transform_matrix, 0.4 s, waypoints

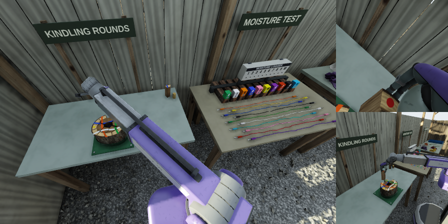R 710 426 263, -1 -1 -100, 100 6 -1, 29, tips 15 25 122, 23 69 123, 6 69 123, -8 29 64, -17 31 57. Base. Head -12 50. Camera 32 157 874, 63 -14 -77, -21 -98 0
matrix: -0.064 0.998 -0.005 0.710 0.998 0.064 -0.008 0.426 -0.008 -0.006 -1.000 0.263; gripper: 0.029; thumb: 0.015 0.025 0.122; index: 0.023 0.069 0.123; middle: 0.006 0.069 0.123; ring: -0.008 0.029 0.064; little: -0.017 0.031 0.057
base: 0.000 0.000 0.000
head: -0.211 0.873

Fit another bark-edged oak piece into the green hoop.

matrix: -0.004 1.000 -0.005 0.716 1.000 0.004 -0.002 0.439 -0.002 -0.005 -1.000 0.264; gripper: 0.015; thumb: 0.020 0.061 0.106; index: 0.021 0.047 0.117; middle: 0.005 0.051 0.116; little: -0.016 0.031 0.058
